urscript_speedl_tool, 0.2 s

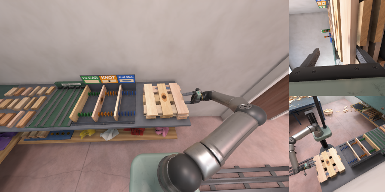R 320 615 518, -98 18 -2, 18 98 1, 97. Base. Camera 739, 0 74 67, 100 0 0

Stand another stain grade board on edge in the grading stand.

speedl(in_tool([0.000, 0.002, 0.002, 0.00, 0.00, 0.00]), a=5)
rq_move(124)
set_base([0.000, 0.000, 0.00])
